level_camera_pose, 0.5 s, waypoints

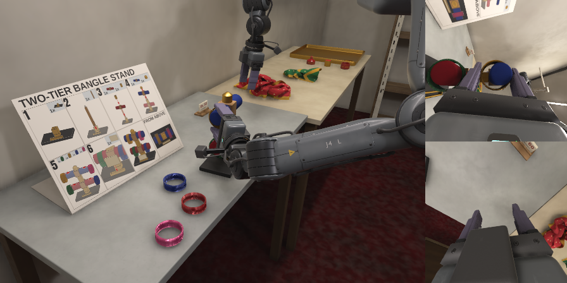R 135 376 1180, -13 99 1, -30 -5 95, 70. L 19 362 811, -31 -10 95, 14 -99 -6, 63. Base. Camera 532, 0 47 88, 100 -1 0
R534594545487599501470495595070 L505590453469490595514401494063 B500500500

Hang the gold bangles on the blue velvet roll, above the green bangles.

L505590453469490595513401494075
